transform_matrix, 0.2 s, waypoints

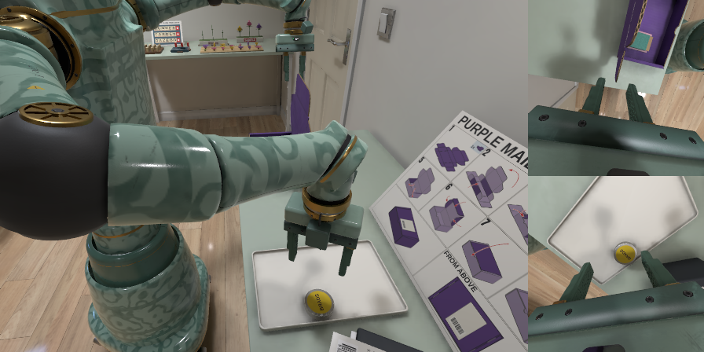R 492 -368 101, 1 0 -100, 89 -45 1, 76. L 552 227 237, -1 -22 -98, -100 1 1, 34. Base. Camera 374 -680 505, 7 81 -58, 100 -9 -1
right matrix: 0.453 0.892 0.007 0.492 0.892 -0.453 -0.002 -0.368 0.001 0.008 -1.000 0.101; gripper: 0.076
left matrix: -0.007 -1.000 -0.008 0.552 -0.975 0.009 -0.221 0.227 0.221 0.007 -0.975 0.237; gripper: 0.034
base: 0.000 0.000 0.000

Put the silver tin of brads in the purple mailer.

right matrix: 0.324 0.946 0.007 0.494 0.946 -0.324 -0.001 -0.396 0.001 0.007 -1.000 0.077
left matrix: -0.007 -1.000 -0.009 0.552 -0.975 0.009 -0.221 0.227 0.221 0.007 -0.975 0.237
